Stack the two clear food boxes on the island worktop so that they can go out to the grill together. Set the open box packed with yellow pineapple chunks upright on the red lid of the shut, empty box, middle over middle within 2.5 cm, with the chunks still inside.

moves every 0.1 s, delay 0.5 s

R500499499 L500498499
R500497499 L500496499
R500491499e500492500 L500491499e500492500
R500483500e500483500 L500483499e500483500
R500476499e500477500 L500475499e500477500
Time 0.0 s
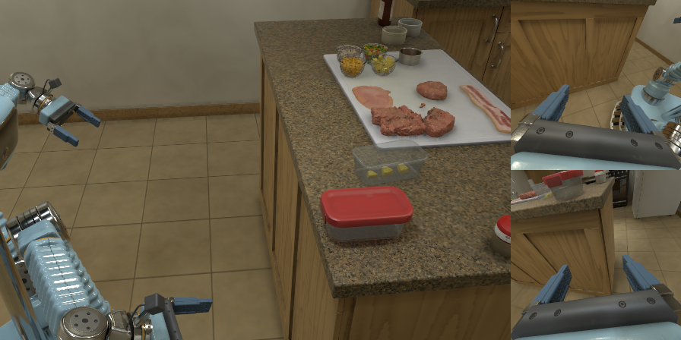C535 R481683384586536536538501407094e387668430 L374684553583549472464508407094e306668493

R500471499e500477500 L500470499e501477501
R501473499e500477499 L501472499e501477501
R501476500e500477500 L501475500e501477500
R500478499e500478500 L500477500e500478500
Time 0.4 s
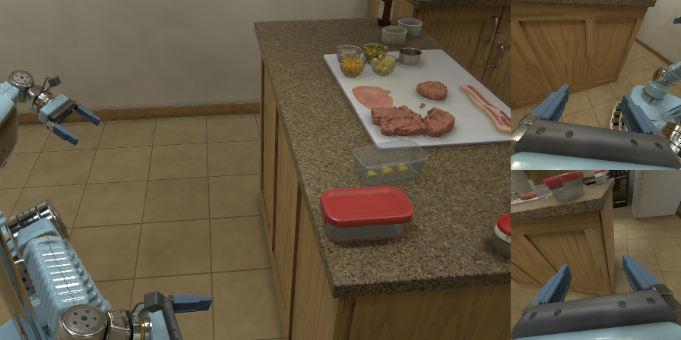C535 R480679384586536536538501407094e387665430 L374680553583548472464508407094e306665493

R500477499e500478500 L500477499e500478500
R500478499e500478500 L500478499e499478500
R500479499e500478500 L500478499e499478500
R500482499e500478500 L500481499e499478499
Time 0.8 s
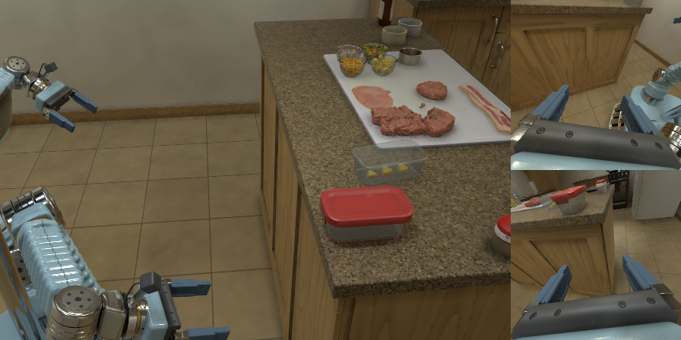C535 R481670384586536535538501407094e387657430 L374671553583549472463508407094e307658493

R500489499e500484500 L500488499e499484499
hold
hold
hold
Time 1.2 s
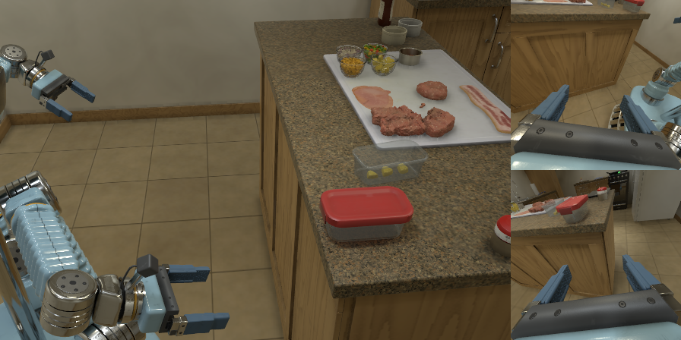C535 R481660384586536536538501407094e387646430 L374661553583549472464508407094e307647493

hold
hold
R501499499
R504497498499500499500
